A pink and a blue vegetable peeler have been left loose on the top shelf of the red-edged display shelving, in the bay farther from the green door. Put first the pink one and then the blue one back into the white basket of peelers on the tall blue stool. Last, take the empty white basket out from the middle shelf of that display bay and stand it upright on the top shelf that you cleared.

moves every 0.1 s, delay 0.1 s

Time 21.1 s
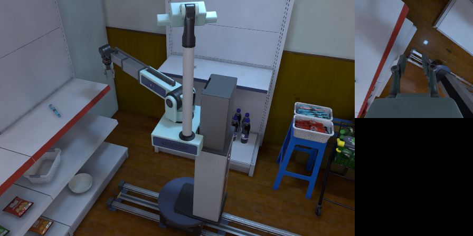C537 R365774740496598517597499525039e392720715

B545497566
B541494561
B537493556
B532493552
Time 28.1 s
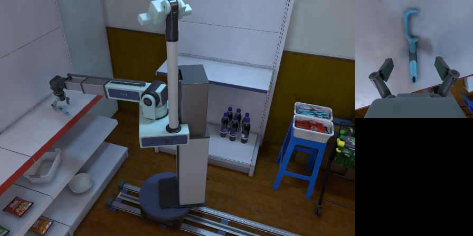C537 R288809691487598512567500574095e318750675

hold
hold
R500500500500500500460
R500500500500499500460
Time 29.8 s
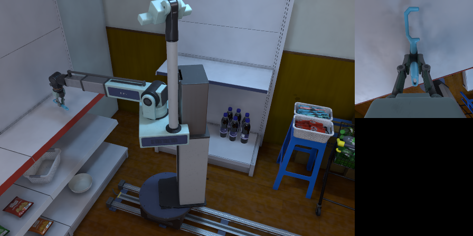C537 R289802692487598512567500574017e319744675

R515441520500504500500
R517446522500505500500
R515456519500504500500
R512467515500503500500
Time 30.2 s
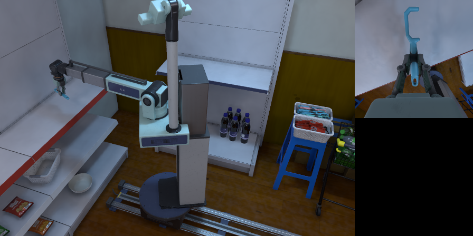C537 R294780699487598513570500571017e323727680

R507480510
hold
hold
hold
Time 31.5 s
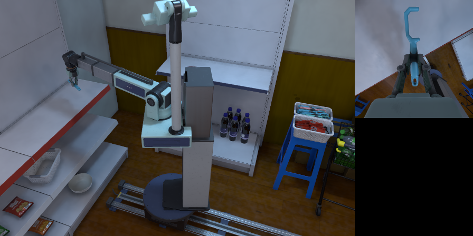C537 R312774715489598514578500563017e340720694

B462512446
B457512440
B452512436
B447510431
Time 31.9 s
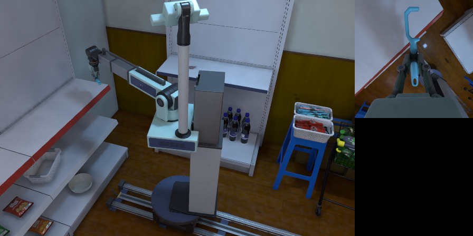C537 R353774739491598516588500547017e371720711

B442508427
B438506424
B435502422
B432498419
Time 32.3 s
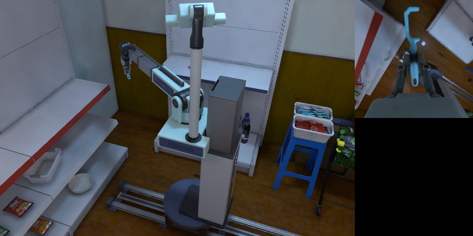C537 R411773760495598517596500526017e421720728

B430494417
B429489417
B430485417
B432481417
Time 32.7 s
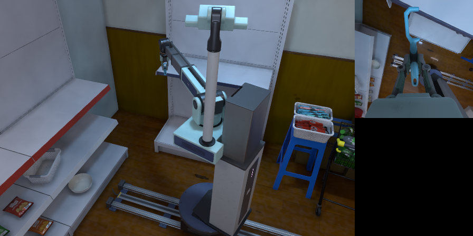C537 R484774774499598518600500502017e485720739

B435476418
B438473420
B442472423
B448470426
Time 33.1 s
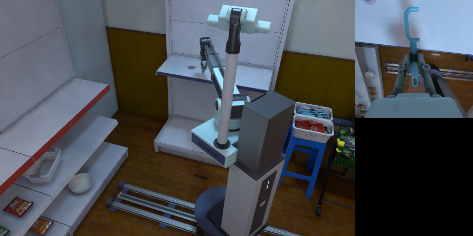C537 R552774776503598517598500480017e553720741

B454468429
B459468433
B463470439
B469472444
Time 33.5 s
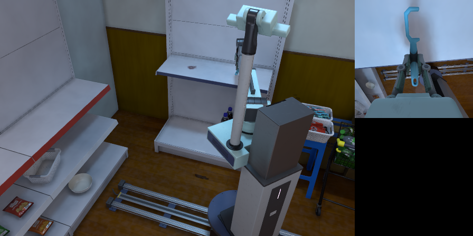C537 R626773768507598516590501457017e613720735

B475473449
B479476455
B482480462
B486483468
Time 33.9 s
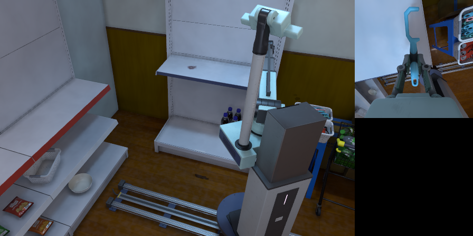C537 R670774758510598515583500444017e655720726

B490486475
B494490482
B497495490
hold
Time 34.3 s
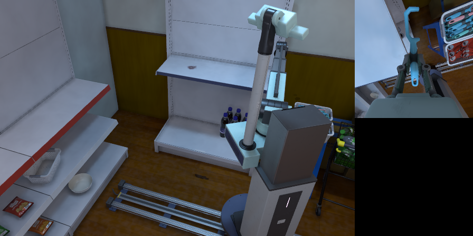C537 R690773752511598514579500438017e675720720

hold
hold
hold
hold
R506505497500503500500
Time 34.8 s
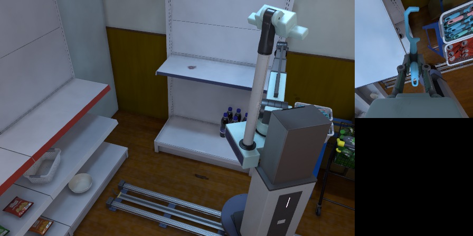C537 R690773751511598514579500438017e676720720

R514510494500506500500
R525518488500511500500
R534524484500515500500
R542530481500519500500
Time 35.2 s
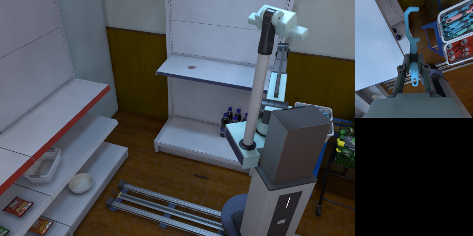C537 R693775750512598514576500435017e679722719

R547534479500521500500
R550536477500523500500
R550537476500523500500
R550537476500523500500
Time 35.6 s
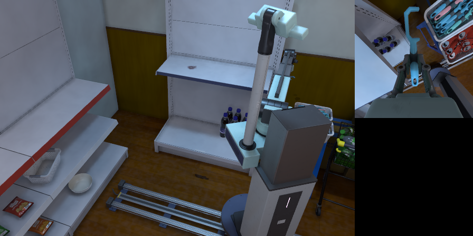C537 R708787743514598511558500418017e690731714

R550537477500523499500
R551537477500523499500
R550537477500523499500
R550536476500523500500
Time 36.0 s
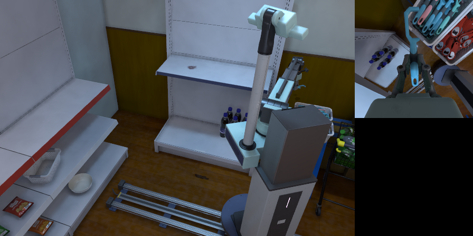C537 R723798737516598507538500407017e703742710

R550537476500523500500
R550536476500523500500
R550537477499523500500
R549539477499523500500
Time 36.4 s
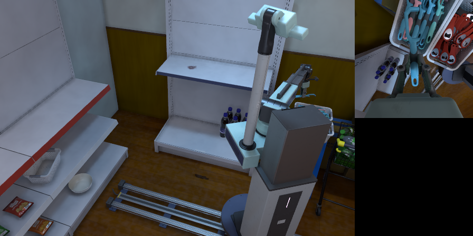C537 R741811728518598502509501400017e717752706

R547542478500522500500
R540546481500518500500
R531549485500514499500
R520545490500509499500
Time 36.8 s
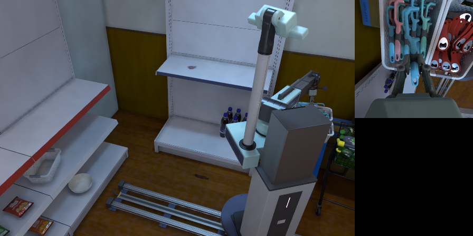C537 R757825721517598497484500401017e732764703

R511538495500506499500
R505529497500503500500
R502521499
R501513499
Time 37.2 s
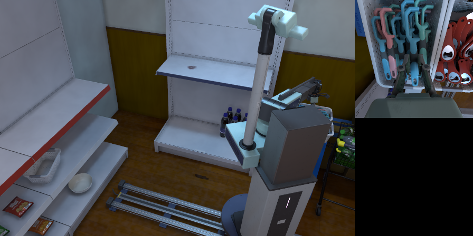C537 R762838718518598496475500403017e736776702

hold
R500502500
hold
hold
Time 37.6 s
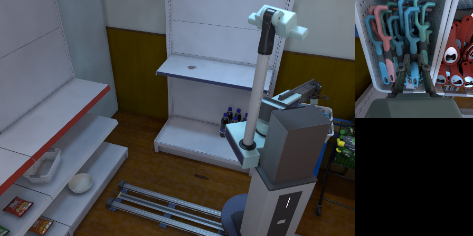C537 R762842718517598496475500403017e737779702

hold
R500500500500500500521
hold
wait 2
R500498500
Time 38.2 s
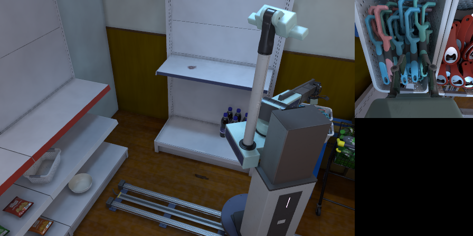C537 R762842718517598496475500403038e737779702

R500490500
R498480500500499500500
R490466498500496500500
R479457495500493499500
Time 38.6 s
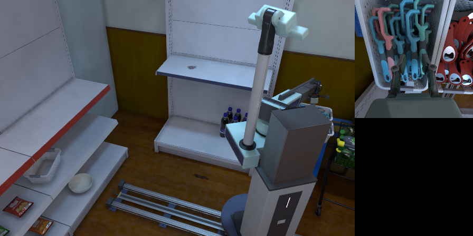C537 R762838718518598496476500403038e737777702

R463458490500487499500
R448465487500482498500
R438474485499478498500
R433480483499477498500
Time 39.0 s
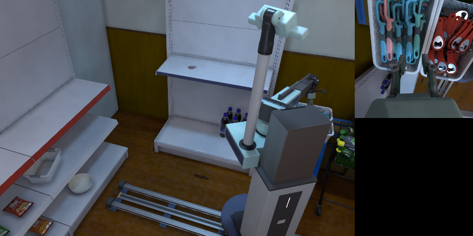C537 R750825715519598499491500400038e726765698

R431484483500476498500
R430486483500476498500
R430486483501476498500
R430486483500476499500
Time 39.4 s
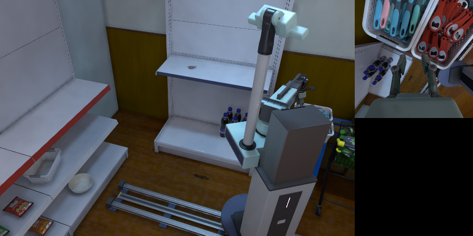C537 R727819709522598504518500402038e704760688

R430486482501476499500
R431486483501476499500
R433487483501476499500
R437487485501478499500
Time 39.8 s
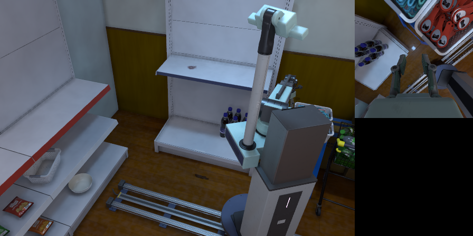C537 R704815704522597511544500410038e683755677

R449490487501482499500
R461492490501487499500
R477495494500492500500
R488498498
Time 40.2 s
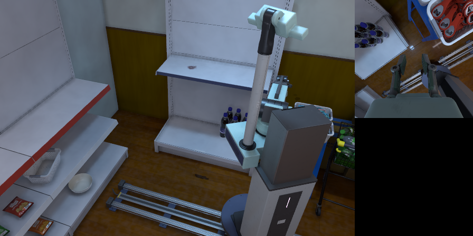C537 R689812700521597515560500420038e667752668

R496499499500498500500
R499500500
hold
hold
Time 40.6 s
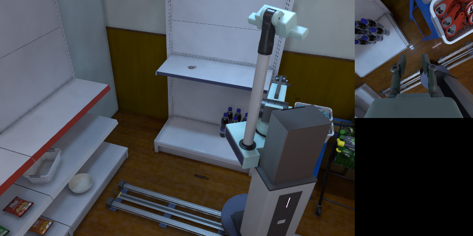C537 R686811699520597516563500422038e665752667

B500501501
B501502505
B503504511
B505507518
B507510525
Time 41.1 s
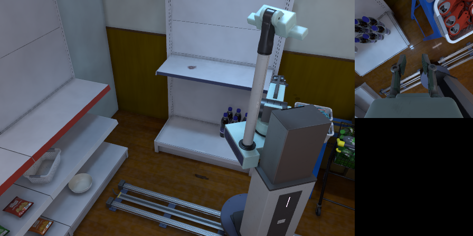C537 R681811701520597517565500424038e662752668

B508513532
B510515538
B514517543
B516519549
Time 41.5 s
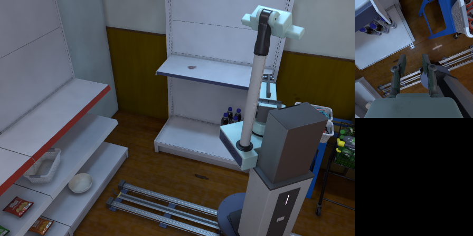C537 R660811708518597519572500431038e646752673

B519522555
B522523560
B526525564
B530526568
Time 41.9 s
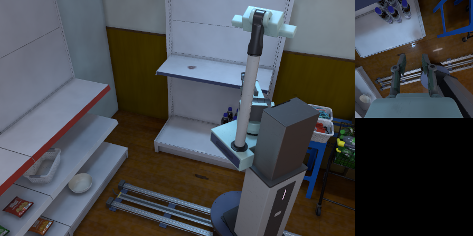C537 R628811716515597521581500442038e616752680

B533526572
B537526575
B541526578
B544525580
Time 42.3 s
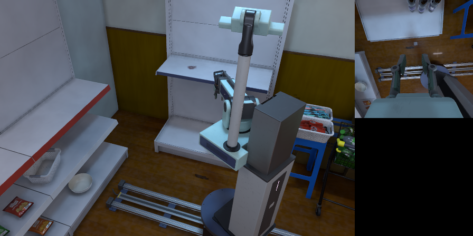C537 R571811723510597524593500464038e575752685

B547522582
B549519583
B551517584
B553514584
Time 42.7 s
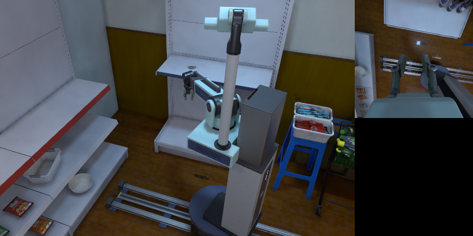C537 R520811722504597526599500485038e526752684

B553510584
B552506583
B551503581
B549500579
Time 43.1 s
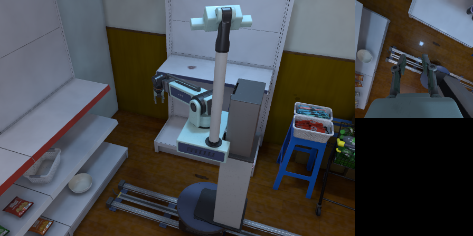C537 R458811710497597526599500514038e480752677

B546497576
B543494573
B540492570
B537492566
